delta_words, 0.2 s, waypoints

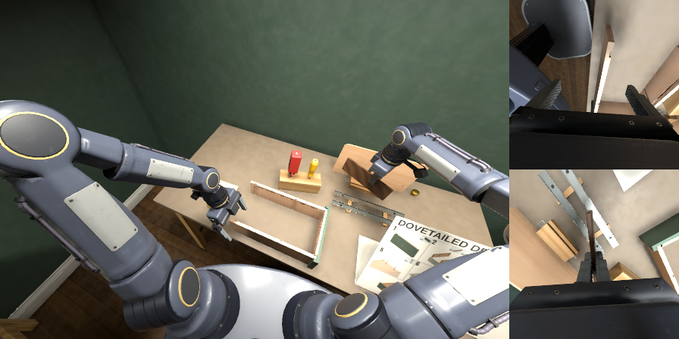R 446 578 416, 3 100 3, -82 4 -57, 5. L -64 620 268, 34 93 -15, 41 0 91, 110. Base. Camera 1583, 0 78 63, 100 0 0

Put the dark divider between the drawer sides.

R left 60 up 20 near 30 tipnear 1 cw 14 tipleft 1 close 5 L left 18 away 4 tipaway 0 B500500500
